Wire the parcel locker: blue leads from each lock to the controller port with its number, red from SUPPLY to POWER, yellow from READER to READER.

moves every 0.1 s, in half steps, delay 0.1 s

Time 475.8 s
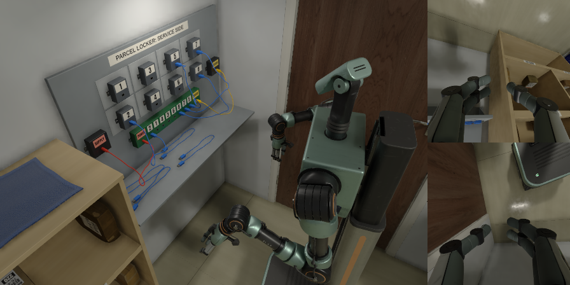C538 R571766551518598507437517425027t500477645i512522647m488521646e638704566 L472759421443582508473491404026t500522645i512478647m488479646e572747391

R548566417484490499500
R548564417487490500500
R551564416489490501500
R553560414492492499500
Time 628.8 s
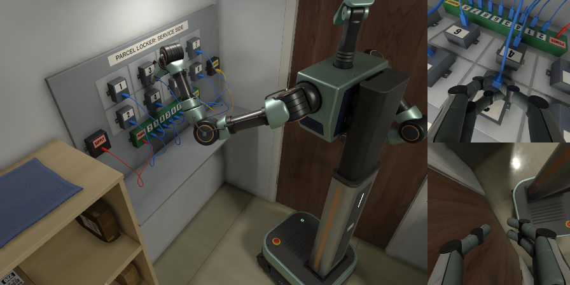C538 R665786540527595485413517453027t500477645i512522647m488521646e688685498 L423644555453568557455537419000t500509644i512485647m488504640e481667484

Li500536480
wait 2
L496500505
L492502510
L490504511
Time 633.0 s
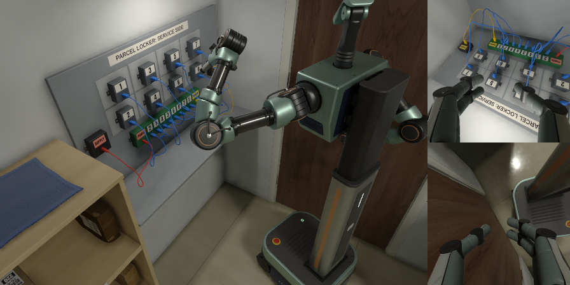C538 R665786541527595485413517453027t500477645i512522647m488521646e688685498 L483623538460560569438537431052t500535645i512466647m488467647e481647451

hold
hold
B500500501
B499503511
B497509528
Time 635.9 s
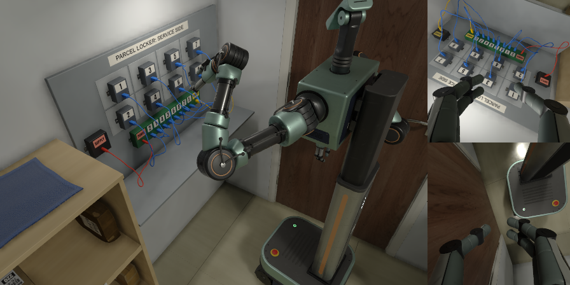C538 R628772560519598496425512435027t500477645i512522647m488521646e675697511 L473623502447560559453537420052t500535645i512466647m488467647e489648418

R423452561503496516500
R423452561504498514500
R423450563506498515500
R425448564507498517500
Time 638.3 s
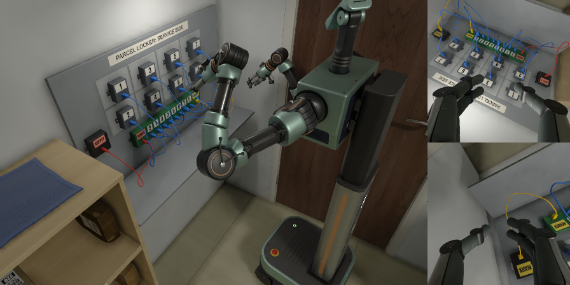C538 R537696631449580533424476440027t500477645i512522647m488521646e610709581 L473623502447560559453537420052t500535645i512466647m488467647e489647418

R426434552509502511500
R424442551509502511500
R422448552507500511500
R419462556506500508500
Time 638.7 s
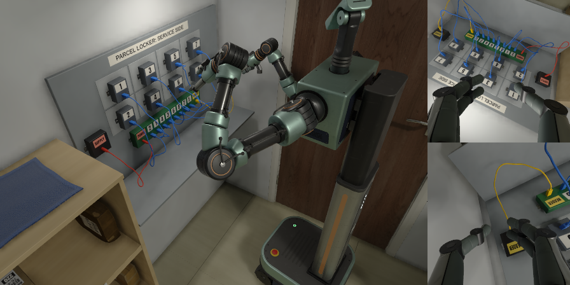C538 R521683642444574538425474439027t500477645i512522647m488521646e596699587 L473623502447560559453537420052t500535645i512466647m488467647e489647418

R418478557506500506500
R426496552
R445508539
R461510529
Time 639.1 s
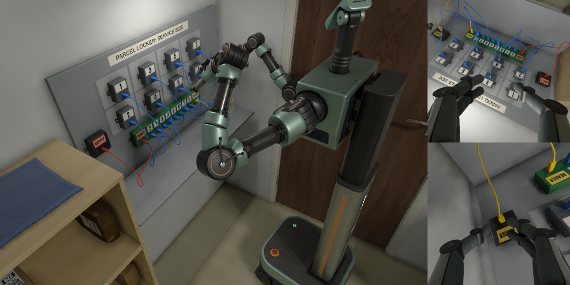C538 R504678654441570540427473438027t500477645i512522647m488521646e586688591 L473623502447560559453537420052t500535645i512466647m488467647e489647418

R474510521
R486506512
R491506508
hold
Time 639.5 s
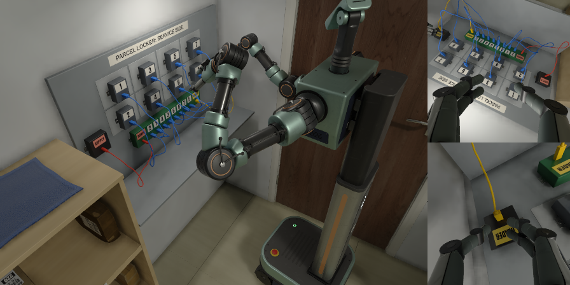C538 R497680658441570540427473438027t500477645i512522647m488521646e583683593 L473623502447560559453537420052t500535645i512466647m488467647e489647417

hold
hold
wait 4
R504496499
hold
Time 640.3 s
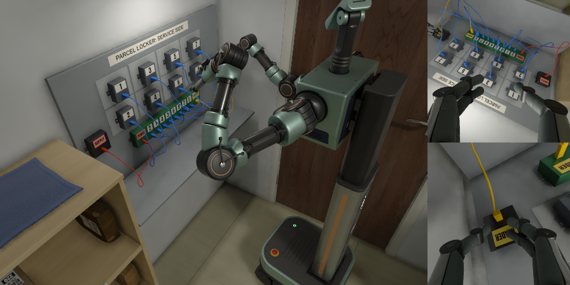C538 R497681659441570540427473438027t500477645i512522647m488521646e583683593 L473623502447560559453537420052t500535645i512466647m488467647e489647418

hold
hold
R499504502
R496512505
R492516506
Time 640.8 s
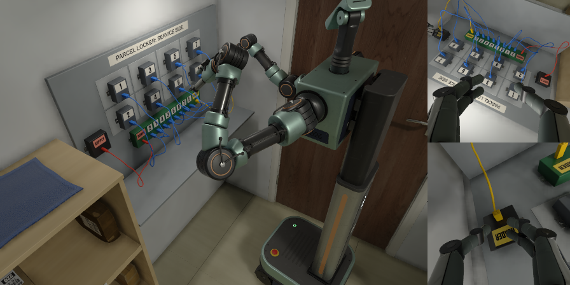C538 R497681659441570540427473438027t500477645i512522647m488521646e583683593 L473623502447560559453537420052t500535645i512466647m488467647e489647418

R492516506500502500500
R492514506
R494514504t500503500i500496500m500497500
R497512503t500508497i500494498m500494498
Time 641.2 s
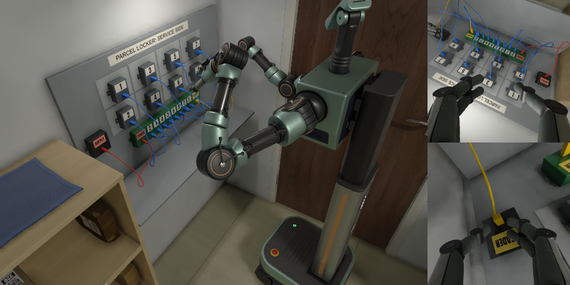C538 R494684660441570541426473438027t500477645i512522647m488521646e583683592 L473623502447560559453537420052t500535645i512466647m488467647e489647418

R499508502t500503500i500497500m500498500
Rt500511497i500492498m500492498
Rt500498501i500501501m500502501
Rt500507498i500494499m500494499
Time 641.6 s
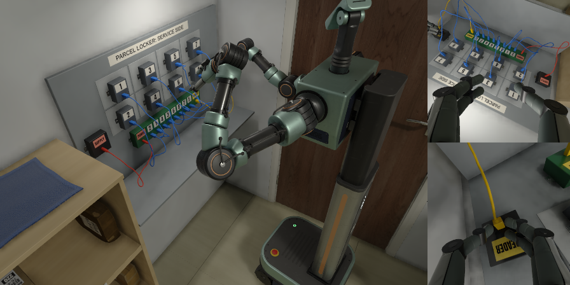C538 R493687661441570541426473438017t500483644i512517646m488517646e582683592 L473623502447560559453537420052t500535645i512466647m488467647e489647418

Rt500516493i500486495m500487495
R504498501t500529483i500476489m500476489
Rt500528482i500475487m500477488
Rt500525484i500474487m500484492
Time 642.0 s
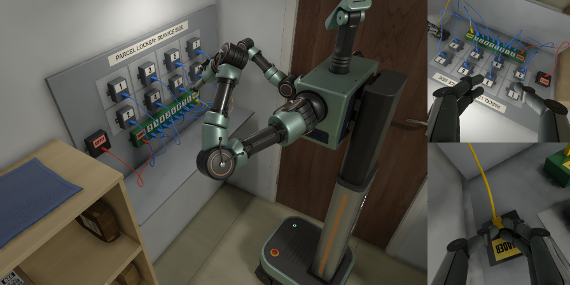C538 R494686661441570541426473438000t500493641i512513645m488505641e583683592 L473623502447560559453537420052t500535645i512466647m488467647e489647417

Rm500489495
hold
Rm500490495
Rt500525484i500473487m500489495
hold
Rm500489494
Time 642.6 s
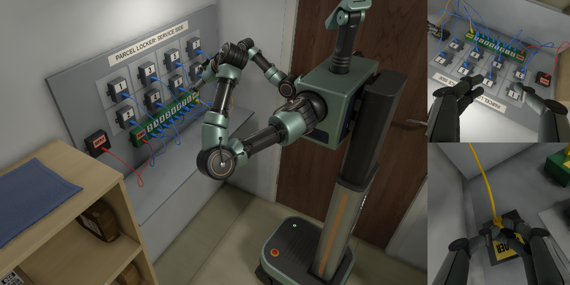C538 R494686661441570541426473439000t500494642i512512645m488498640e583683592 L473623502447560559453537420052t500535645i512466647m488467647e489647418

Rt500526483
Ri500473486m500489493
Rt500521487i500479490m500491495
Rt500507496i500493497m500497498
Rt500499500i500501500m500501500
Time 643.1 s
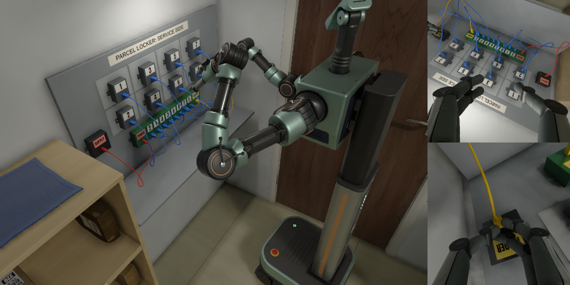C538 R494686661441570541426473439000t500494642i512512645m488498640e583683593 L473623502447560559453537420052t500535645i512466647m488467647e489647418

Rt500498500i500503500m500502500
Rt500497500i500504500m500503500
Rt500496500i500505500m500504500
hold
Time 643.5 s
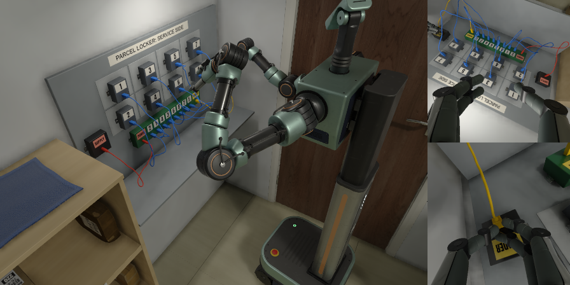C538 R494686661441570541426473438000t500492642i512514645m488500641e582683592 L473623502447560559453537420052t500535645i512466647m488467647e489647418

Rt500496501i500501501
Ri500499500
Rt500497501
Ri500499500
R502500501
R503502499
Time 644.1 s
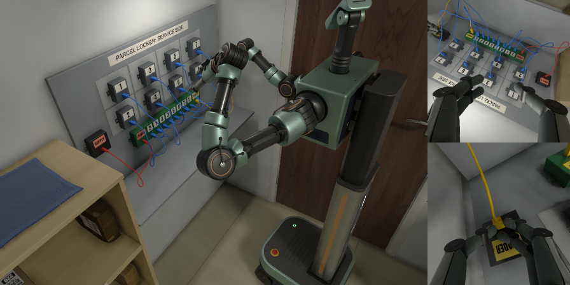C538 R494687661441570541426473438005t500488642i512516645m488504641e583683592 L473623502447560559453537420052t500535645i512466647m488467647e489647418

R503502499
R504502499
Rt500493503i500498501m500507506
R502500501i500497501m500506506
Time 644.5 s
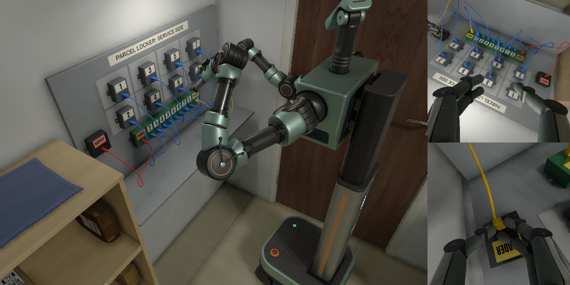C538 R494687661441570541426473438006t500487642i512516646m488504641e583683592 L473623502447560559453537420052t500535645i512466647m488467647e489647418

Rm500504505
Rt500498501i500501500m500498501
Rm500495500
Ri500499500m500499500
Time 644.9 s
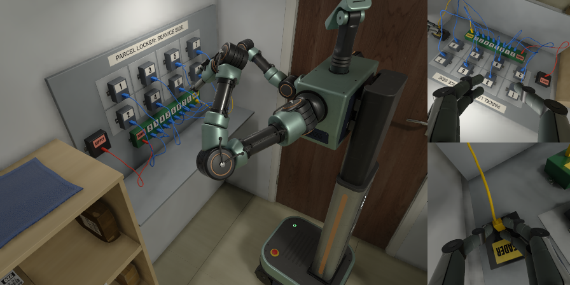C538 R493688661441570541426473438014t500481645i512514647m488509647e583683592 L473623502447560559453537420052t500535645i512466647m488467647e489647418

Rt500514495i500488496m500491496
Rt500527486i500477490m500482489
Rt500504500i500501500m500498500
R504498499t500505498i500492497m500498500
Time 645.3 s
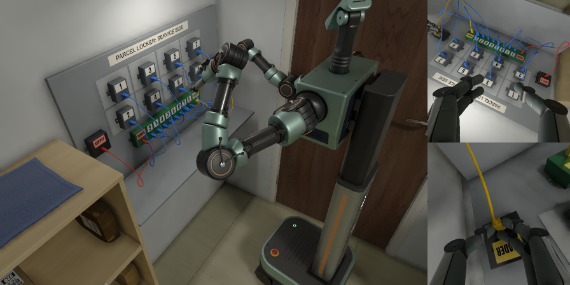C538 R493687661441570541426473438002t500487643i512512646m488500643e583683592 L473623502447560559453537420052t500535645i512466647m488467647e489647418

Rt500517492i500480491m500493497
Rt500529481i500470484m500481487
Rm500482488
Rt500528483i500470484
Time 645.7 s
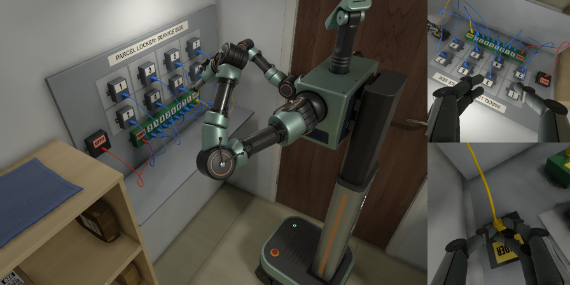C538 R494687661441570541426473438000t500489643i512513646m488495641e583683592 L473623502447560559453537420052t500535645i512466647m488467647e489647418

Rt500527484i500469484m500487492
hold
Ri500469483
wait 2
R501496504492494499500
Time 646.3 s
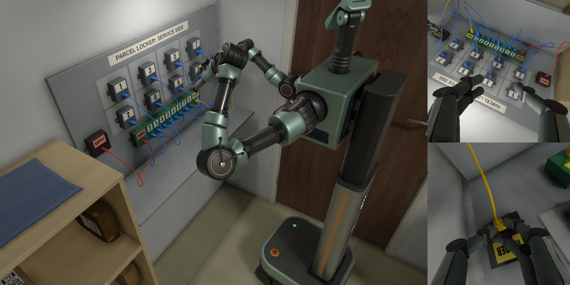C538 R494687661441570541426473438000t500490642i512513646m488493640e583683592 L473623502447560559453537420052t500535645i512466647m488467647e489647417

R499494510484488497500
R498496512486490498500
R495502509
R491504508
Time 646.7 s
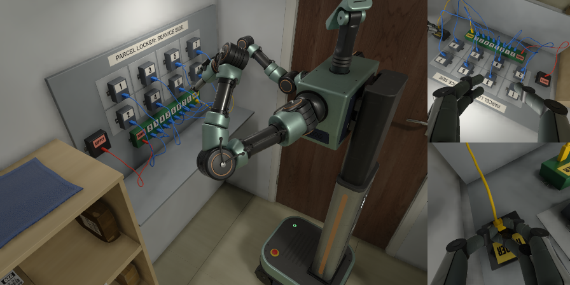C538 R494687662440573532429469437000t500490642i512513646m488493640e583679597 L474623502447560559453537420052t500535645i512466647m488467647e489647418

R489504509
R488504511
R486506510
R489506509
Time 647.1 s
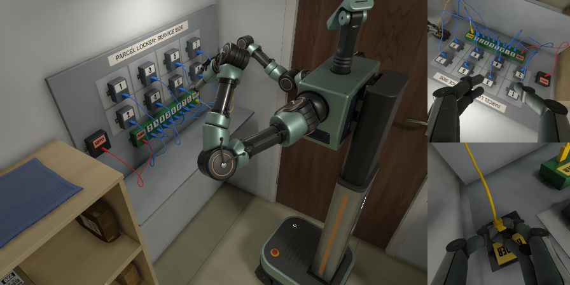C538 R493687662440574531429469437000t500490642i512513646m488493640e582677597 L474623502447560559453537420052t500535645i512466647m488467647e489648418

Rt500528482i500471485
hold
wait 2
R494502506
R497500503
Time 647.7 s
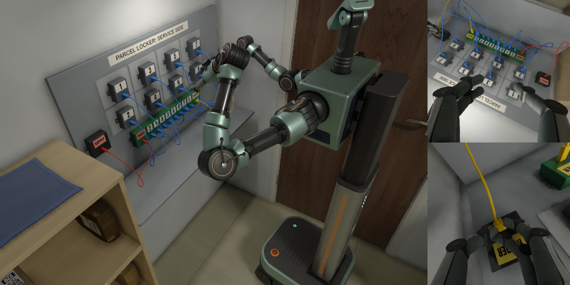C538 R493687662440574531429469437000t500490642i512513646m488493640e582677597 L474623502447560559453537420052t500535645i512466647m488467647e489648418

R499498502
R503496499
R505494497
R505494497
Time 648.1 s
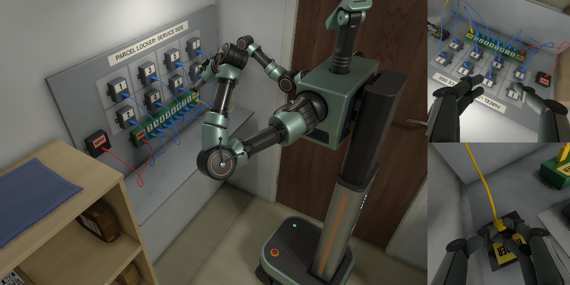C538 R493687662440574531429469437000t500490642i512514646m488493640e583678597 L473623502447560559453537420052t500535645i512466647m488467647e489648418

R505494497
hold
hold
hold
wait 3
